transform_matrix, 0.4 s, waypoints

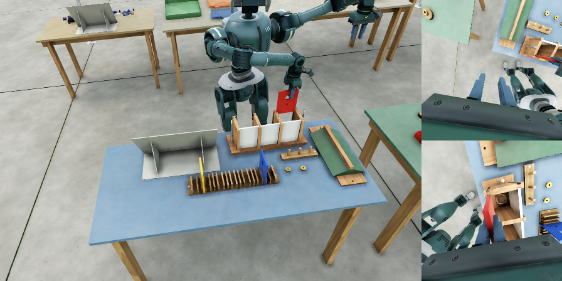R 389 51 272, 0 0 -100, 95 -31 0, 9. L 431 380 529, 0 0 -100, -30 -95 -1, 30. Base. Camera 1364 -875 1203, -66 29 -69, 45 89 -5
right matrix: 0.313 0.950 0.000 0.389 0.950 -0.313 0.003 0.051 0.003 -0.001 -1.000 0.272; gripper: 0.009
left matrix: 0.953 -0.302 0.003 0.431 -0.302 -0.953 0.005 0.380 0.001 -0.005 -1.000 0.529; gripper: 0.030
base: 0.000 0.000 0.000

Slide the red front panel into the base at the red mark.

right matrix: 0.311 0.950 0.000 0.389 0.950 -0.311 0.002 0.052 0.002 -0.001 -1.000 0.200; gripper: 0.000
left matrix: 0.953 -0.302 0.003 0.431 -0.302 -0.953 0.005 0.380 0.002 -0.005 -1.000 0.529
